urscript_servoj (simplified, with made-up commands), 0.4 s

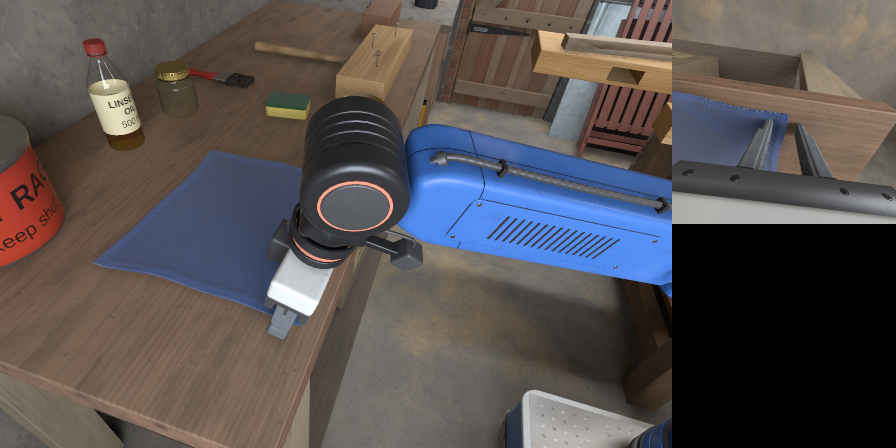R joints -109 36 41 -9 88 19, 17 805 919, 6 28 -96, -100 2 -6, 38. Camera -265 672 1371, 71 18 -68, 30 -95 5
servoj([-1.8982, 0.6366, 0.7151, -0.1487, 1.5421, 0.3267])
rq_move(179)

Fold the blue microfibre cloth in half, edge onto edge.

servoj([-1.8844, 0.6226, 0.7478, -0.1408, 1.5218, 0.3168])
rq_move(234)
